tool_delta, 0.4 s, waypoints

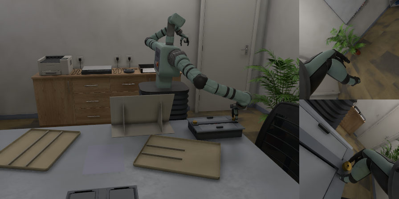R 569 646 1555, 1 100 0, -1 0 100, 25, tips 12 14 104, 13 67 105, 5 37 62. L 338 253 2473, 0 100 0, -99 0 -12, 34, tips 12 -7 105, 12 -72 105, 5 -37 62. Base. Camera 742, 0 31 95, 100 0 0

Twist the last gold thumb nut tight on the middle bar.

R489495500500500500498t500500500i500495500m500500500 L500500500500500500499t500501500i500499500m500500500 B500500500
